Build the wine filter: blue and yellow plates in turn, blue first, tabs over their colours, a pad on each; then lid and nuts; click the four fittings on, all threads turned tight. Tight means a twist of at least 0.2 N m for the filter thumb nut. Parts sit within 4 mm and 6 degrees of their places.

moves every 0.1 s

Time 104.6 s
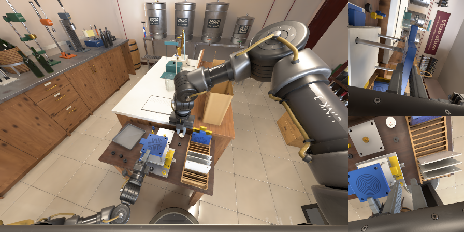C546 R508626342500600500595500468019e559523327 L462658334524500597501400500013e392636244 E500546

R515509485500531500500
R518512482500538500500 L499500499
R519513481500541500500 L500502500
R519513480500542500500e521515503 L500504500
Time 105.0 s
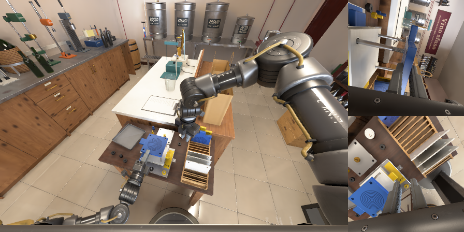C546 R514630336500600500570500428019e566528328 L461658334525501597501400501013e391636244 E500546

R519513480500543500500e519513502 L500505500
R518513480500542500500e517512501 L500505499
R518513480500542500500 L500506499500500501500
R519514480500541500500 L501507500499500502500
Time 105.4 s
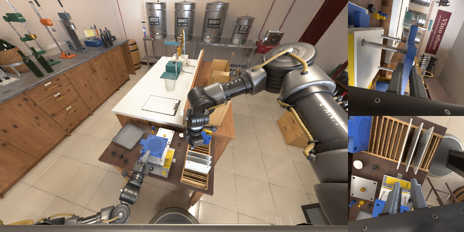C546 R522635328500600500520500402019e574533329 L461660334525501597501400501013e392636244 E500546

R519515480500539500500 L501507500499500503500
R518522481499530500500 L501507500
R516529483499521500500 L500507500
R514536485500510500500 L500505500
